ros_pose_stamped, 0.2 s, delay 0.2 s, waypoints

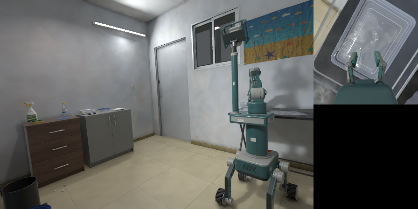R 651 272 833, 42 34 -84, 64 -76 2, 40. Base. Camera -1556 -457 1107, 65 76 -9, 75 -65 -7
pose: {position: {x: 0.6514, y: 0.2722, z: 0.8332}, orientation: {x: -0.901, y: -0.332, z: -0.267, w: 0.090}}
gripper: {position: 0.0400}
base: {forward: 0.0000, left: 0.0000, turn_left: 0.000}

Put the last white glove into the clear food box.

pose: {position: {x: 0.6504, y: 0.2701, z: 0.8442}, orientation: {x: -0.900, y: -0.332, z: -0.267, w: 0.090}}
gripper: {position: 0.0402}
